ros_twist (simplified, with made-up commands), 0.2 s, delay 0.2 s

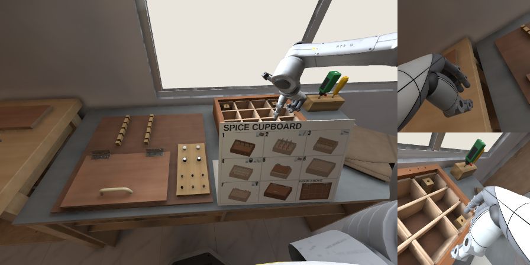R 569 -500 152, 0 0 -100, 20 -98 0, 55, tips 11 2 134, 16 99 136, 7 47 80, -11 43 71. L 567 530 222, 0 0 -100, -100 -8 0, 24, tips 15 -30 134, 26 -70 135, 6 -70 136, -11 -44 71. Base. Head -13 46. Camera 133 -18 584, 67 -16 -72, -23 -97 0

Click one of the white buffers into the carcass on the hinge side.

right_twist: {linear: {x: -0.003, y: 0.233, z: -0.002}, angular: {x: -0.02, y: -0.01, z: 0.25}}
right_gripper: {position: 0.033}
right_thumb: {thumb_x: 0.004, thumb_y: 0.032, thumb_z: 0.001}
right_index: {index_x: 0.000, index_y: -0.028, index_z: -0.003}
right_middle: {middle_x: 0.000, middle_y: 0.000, middle_z: 0.000}
right_ring: {ring_x: 0.000, ring_y: 0.000, ring_z: 0.000}
left_twist: {linear: {x: 0.001, y: 0.002, z: -0.002}, angular: {x: 0.00, y: 0.00, z: 0.00}}
left_gripper: {position: 0.024}
left_thumb: {thumb_x: 0.000, thumb_y: 0.000, thumb_z: 0.000}
left_index: {index_x: 0.000, index_y: 0.000, index_z: 0.000}
left_middle: {middle_x: 0.000, middle_y: 0.000, middle_z: 0.000}
left_ring: {ring_x: 0.000, ring_y: 0.000, ring_z: 0.000}
cmd_vel: {linear: {x: 0.000, y: 0.000}, angular: {z: 0.00}}
head: {pan: 0.00, tilt: 0.00}
